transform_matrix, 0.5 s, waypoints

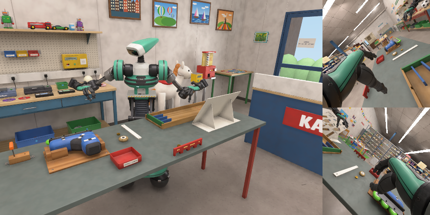R 402 -370 242, 35 47 -81, 47 66 59, 33, tips 15 23 124, 24 71 125, 6 71 125, -10 40 66, -21 39 60. L 398 363 241, 32 -47 -82, -47 67 -57, 96, tips 15 12 123, 24 -105 124, 6 -106 125, -10 -40 66, -21 -39 60. Base. Camera 1927 71 697, -94 6 -33, 6 100 2
right matrix: -0.810 0.472 0.347 0.402 0.586 0.659 0.471 -0.370 -0.007 0.586 -0.811 0.242; gripper: 0.033; thumb: 0.015 0.023 0.124; index: 0.024 0.071 0.125; middle: 0.006 0.071 0.125; ring: -0.010 0.040 0.066; little: -0.021 0.039 0.060
left matrix: -0.823 -0.468 0.322 0.398 -0.568 0.675 -0.470 0.363 0.003 -0.570 -0.822 0.241; gripper: 0.096; thumb: 0.015 0.012 0.123; index: 0.024 -0.105 0.124; middle: 0.006 -0.106 0.125; ring: -0.010 -0.040 0.066; little: -0.021 -0.039 0.060
base: 0.000 0.000 0.000

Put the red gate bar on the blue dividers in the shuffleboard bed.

right matrix: -0.810 0.471 0.348 0.401 0.586 0.659 0.472 -0.370 -0.007 0.586 -0.810 0.242; gripper: 0.034; ring: -0.010 0.040 0.065; little: -0.021 0.039 0.059
left matrix: -0.822 -0.468 0.323 0.397 -0.569 0.675 -0.470 0.364 0.002 -0.570 -0.821 0.242; index: 0.023 -0.106 0.124
base: 0.031 -0.066 -0.213
